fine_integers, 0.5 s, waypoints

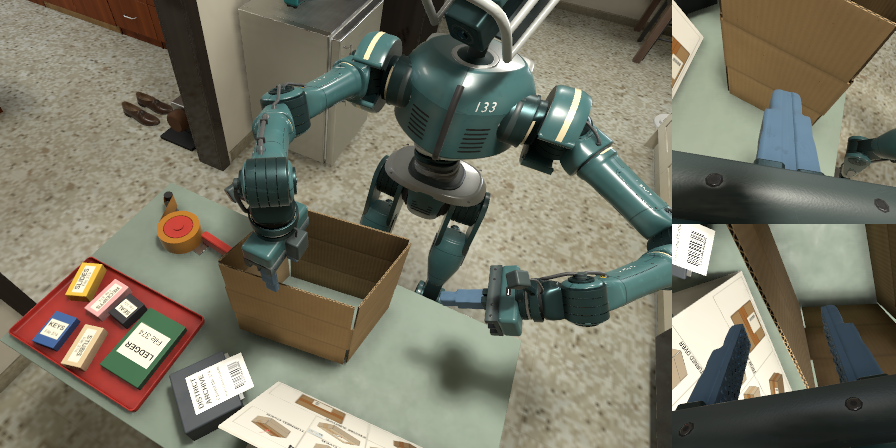R 600 -137 318, -1 3 -100, -100 0 1, 55. L 483 135 260, 11 -84 -54, -99 -13 0, 0. Base. Camera 889 70 893, -57 -24 -79, -44 89 6
60040,-13749,31803,-22067,22154,535,5518,48317,13485,25992,17367,-15225,9554,0,0,0,0

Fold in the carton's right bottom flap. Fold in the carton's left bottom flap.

58075,-18345,32945,-14058,27912,2826,10968,48345,13387,25963,17377,-15230,9540,41,-10,-1,0
